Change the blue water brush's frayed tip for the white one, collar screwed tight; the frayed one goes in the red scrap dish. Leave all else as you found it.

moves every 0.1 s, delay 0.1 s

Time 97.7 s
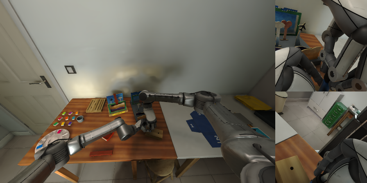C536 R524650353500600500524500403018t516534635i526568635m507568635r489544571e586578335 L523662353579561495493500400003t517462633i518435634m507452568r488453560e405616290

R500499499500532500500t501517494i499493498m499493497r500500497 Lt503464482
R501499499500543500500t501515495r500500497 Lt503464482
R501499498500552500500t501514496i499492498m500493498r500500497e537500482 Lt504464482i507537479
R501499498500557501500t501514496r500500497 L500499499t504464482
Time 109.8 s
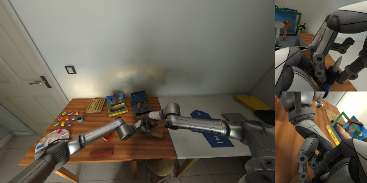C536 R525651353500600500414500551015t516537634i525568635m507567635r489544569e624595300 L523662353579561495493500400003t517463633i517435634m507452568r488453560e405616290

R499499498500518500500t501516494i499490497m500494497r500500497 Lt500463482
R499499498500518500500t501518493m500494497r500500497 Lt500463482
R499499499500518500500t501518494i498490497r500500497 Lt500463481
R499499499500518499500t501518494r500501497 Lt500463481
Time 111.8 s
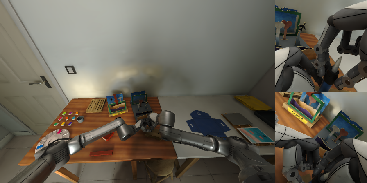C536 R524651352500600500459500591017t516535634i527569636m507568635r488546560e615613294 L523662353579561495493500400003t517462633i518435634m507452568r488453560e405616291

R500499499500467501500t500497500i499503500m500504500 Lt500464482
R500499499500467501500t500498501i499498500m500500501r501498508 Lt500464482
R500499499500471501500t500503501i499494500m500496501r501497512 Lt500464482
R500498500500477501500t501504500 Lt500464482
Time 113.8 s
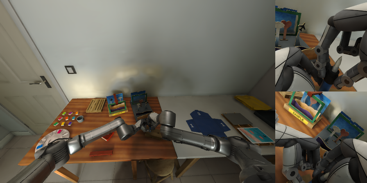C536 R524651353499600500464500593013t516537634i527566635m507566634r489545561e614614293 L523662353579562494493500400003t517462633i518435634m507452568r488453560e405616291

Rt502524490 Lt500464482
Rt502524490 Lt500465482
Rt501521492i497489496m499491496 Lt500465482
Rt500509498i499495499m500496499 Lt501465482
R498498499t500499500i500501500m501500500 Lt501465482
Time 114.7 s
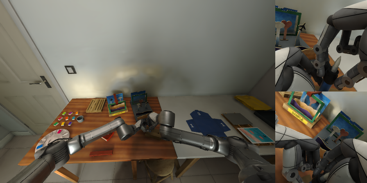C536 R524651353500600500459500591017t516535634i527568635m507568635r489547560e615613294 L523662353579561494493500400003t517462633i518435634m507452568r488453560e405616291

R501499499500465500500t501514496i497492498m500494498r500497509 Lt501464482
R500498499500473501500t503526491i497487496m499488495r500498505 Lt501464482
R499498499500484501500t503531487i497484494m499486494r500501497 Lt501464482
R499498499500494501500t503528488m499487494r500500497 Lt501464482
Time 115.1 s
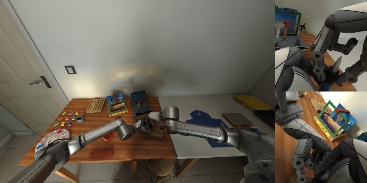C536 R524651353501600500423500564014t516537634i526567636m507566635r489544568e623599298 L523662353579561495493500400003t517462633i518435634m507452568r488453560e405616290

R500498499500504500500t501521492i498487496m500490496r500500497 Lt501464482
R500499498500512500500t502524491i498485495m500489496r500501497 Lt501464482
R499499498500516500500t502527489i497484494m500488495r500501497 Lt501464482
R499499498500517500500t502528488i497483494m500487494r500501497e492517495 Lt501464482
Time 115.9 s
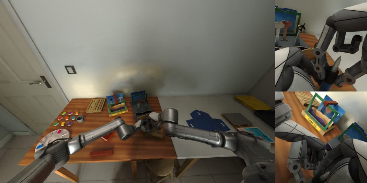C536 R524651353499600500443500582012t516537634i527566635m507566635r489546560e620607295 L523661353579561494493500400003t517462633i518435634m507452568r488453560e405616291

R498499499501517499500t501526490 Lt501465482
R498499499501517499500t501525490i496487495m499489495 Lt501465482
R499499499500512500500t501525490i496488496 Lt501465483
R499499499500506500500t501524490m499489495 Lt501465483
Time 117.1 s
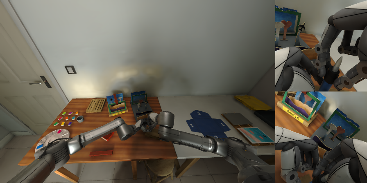C536 R524651353500600500469500595017t516535634i527567635m507568635r489546560e613616293 L523662353579561494493500400006t516464633i519432635m507452568r488453560e405616291

R499485499t500499500i500502500m500502500 Lt500502500i500499500
R499476499t499493500i499506500m500505500r500499502 Lt499507500i500494500m500501502r500501502
R499469498t498490500i499509500m500509500r500499506e501486515 Lt498513501i499489501m500501506r501502506
R499464498t498489500i499510500m500511500r500497507 Lt498512501i498488501m500502508r501503507
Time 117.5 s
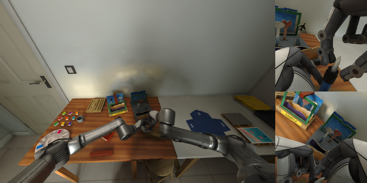C536 R524644353499600500469500595025t515531634i526572635m507572635r489546562e613614295 L523662353579561495493500400012t516469633i518428635m507452569r489454561e405616291

R500462499t498490500i500509500m500510500r500498507 L499498499i498493501m500501508r500502507
R499463499m500505500r500499505 L494495499i499498500m500500506r500501505
R499465499i500503500 L488490499
R499472499 L479483500t500501500m500499502r500500502
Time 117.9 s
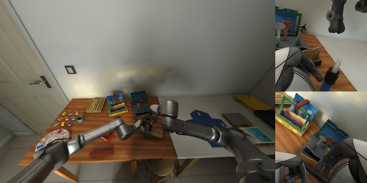C536 R524627352499600500469500595047t513519634i526582635m507583635r489543570e613606304 L521660353579562495493500400026t514478634i517419636m507453579r489457570e403615290

R499480499r500500501 L472477501
R499489498 L469475501
L470475501
R500499499 L475480500
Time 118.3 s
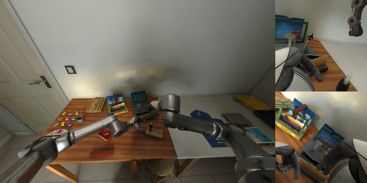C536 R524622352500600500469500595048t513519634i526582635m507583635r489543571e613604306 L510652354579562495493500400027t514479634i517419636m507453580r489456571e395609291

L483486500
L491492499
hold
hold
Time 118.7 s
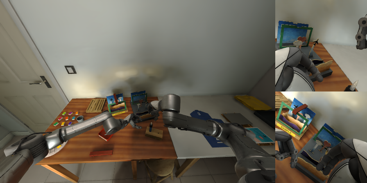C536 R524622352500600500469500595048t513519634i526582635m507583635r489543571e613604306 L504647354579562495493500400027t514479634i517419636m507453580r489456571e388602291

hold
hold
hold
hold
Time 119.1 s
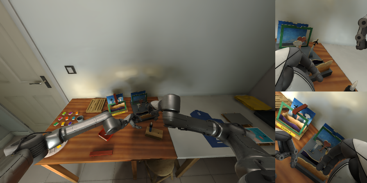C536 R524622352500600500469500595048t513519634i526582635m507583635r489543571e613604306 L504647354579561495493500400027t514479634i517419636m507453580r489456571e387602291

hold
hold
hold
hold
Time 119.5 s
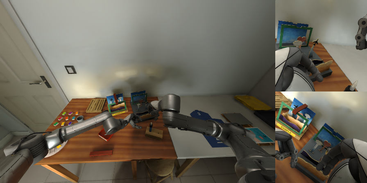C536 R524622352500600500469500595048t513519634i526582635m507583635r489543571e612604306 L504647354579561495493500400027t514479634i517419636m507453580r489456571e387602291

done
